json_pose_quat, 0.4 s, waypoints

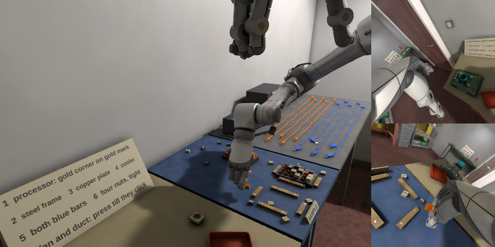R 492 -336 41, 0 0 -100, 66 75 0, 3, tips 17 36 122, 19 64 123, 7 47 74, -11 44 65. L 673 47 521, 0 0 -100, -100 0 0, 104, tips 9 10 133, 25 -112 135, 6 -113 135, -11 -113 131. Base. Camera 874 288 542, -28 -89 -36, -95 32 -4
{"right": {"position": [0.492, -0.336, 0.041], "rotation": [0.001, 0.354, 0.935, 0.001], "gripper": 0.003, "thumb": [0.017, 0.036, 0.122], "index": [0.019, 0.064, 0.123], "middle": [0.007, 0.047, 0.074], "ring": [-0.011, 0.044, 0.065]}, "left": {"position": [0.673, 0.047, 0.521], "rotation": [0.000, 0.707, -0.707, -0.001], "gripper": 0.104, "thumb": [0.009, 0.010, 0.133], "index": [0.025, -0.112, 0.135], "middle": [0.006, -0.113, 0.135], "ring": [-0.011, -0.113, 0.131]}, "base": [0.000, 0.000, 0.000]}

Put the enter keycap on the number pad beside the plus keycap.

{"right": {"position": [0.402, -0.338, 0.052], "rotation": [-0.001, 0.193, 0.981, 0.002], "gripper": 0.000, "thumb": [0.017, 0.039, 0.121], "index": [0.019, 0.061, 0.122], "middle": [0.007, 0.047, 0.073]}}
